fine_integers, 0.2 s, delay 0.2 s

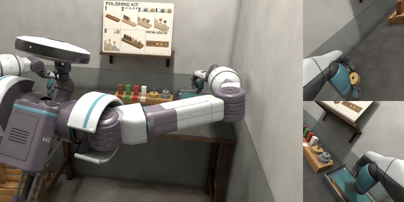R 972 -331 923, 32 20 -92, 72 58 38, 25, tips 21 35 153, 30 80 155, 5 81 154. L 735 537 827, 0 0 -100, -100 9 0, 66, tips 21 -14 153, 30 -101 155, 6 -101 154. Base. Camera -619 -655 1582, 84 33 -43, 37 -93 3
97208,-33110,92307,12554,26083,4851,2487,2135,3544,15317,2969,8039,15474,541,8103,15413,73533,53687,82714,-21198,23186,92,6648,2144,-1433,15307,3018,-10134,15477,585,-10108,15418,0,0,0

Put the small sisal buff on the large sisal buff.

97201,-33115,92307,12554,26082,4852,2484,2127,3555,15316,2972,8035,15476,611,8172,15403,73448,53730,82520,-21199,23178,85,5697,2144,-2133,15307,3018,-9534,15477,585,-9507,15419,5,3,-3
